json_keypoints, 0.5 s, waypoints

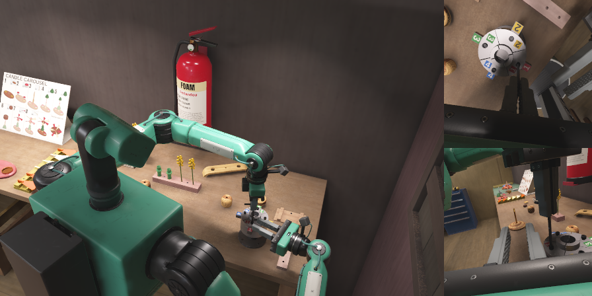R 437 -230 188, -2 100 0, 100 2 1, 24. L 492 -179 202, 0 0 -100, -81 -58 0, 4. Base. Camera -334 -578 1085, 68 44 -58, 56 -83 3
{"right": {"points": [439.3, -349.5, 187.7, 415.5, -229.9, 187.7, 459.5, -229.2, 187.9]}, "left": {"points": [491.6, -179.2, 321.9, 482.1, -185.7, 201.8, 501.7, -171.7, 202.0]}, "base": [0.0, 0.0, 0.000]}

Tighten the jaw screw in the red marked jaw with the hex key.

{"right": {"points": [439.4, -349.4, 187.8, 415.5, -229.8, 187.7, 459.5, -229.1, 188.0]}, "left": {"points": [493.6, -178.2, 320.8, 485.0, -174.0, 200.7, 502.8, -183.1, 200.8]}}
